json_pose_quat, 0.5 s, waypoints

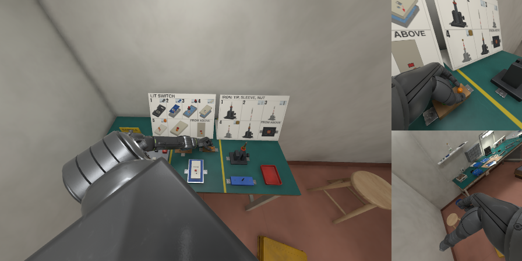R 461 -347 664, 91 16 -37, 7 -97 -25, 81, tips 13 -10 103, 18 89 104, 3 90 105, -11 90 102, -24 88 86. L 488 298 30, 30 -63 -72, -90 -43 0, 9, tips 12 -24 105, 13 -54 105, 6 -37 62, -8 -33 55, -18 -33 50. Base. Head 45 51. Camera 106 54 748, 44 45 -78, 71 -70 0
{"right": {"position": [0.461, -0.347, 0.664], "rotation": [0.125, -0.828, 0.039, -0.545], "gripper": 0.081, "thumb": [0.013, -0.010, 0.103], "index": [0.018, 0.089, 0.104], "middle": [0.003, 0.090, 0.105], "ring": [-0.011, 0.090, 0.102], "little": [-0.024, 0.088, 0.086]}, "left": {"position": [0.488, 0.298, 0.030], "rotation": [0.202, 0.782, -0.496, 0.318], "gripper": 0.009, "thumb": [0.012, -0.024, 0.105], "index": [0.013, -0.054, 0.105], "middle": [0.006, -0.037, 0.062], "ring": [-0.008, -0.033, 0.055], "little": [-0.018, -0.033, 0.050]}, "base": [0.000, 0.000, 0.000], "head": [0.790, 0.889]}

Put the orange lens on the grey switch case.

{"right": {"position": [0.460, -0.347, 0.664], "rotation": [0.125, -0.828, 0.039, -0.546]}, "left": {"position": [0.488, 0.297, 0.026], "rotation": [0.201, 0.783, -0.496, 0.318], "gripper": 0.004, "thumb": [0.012, -0.030, 0.105], "index": [0.013, -0.049, 0.105], "little": [-0.017, -0.033, 0.050]}}
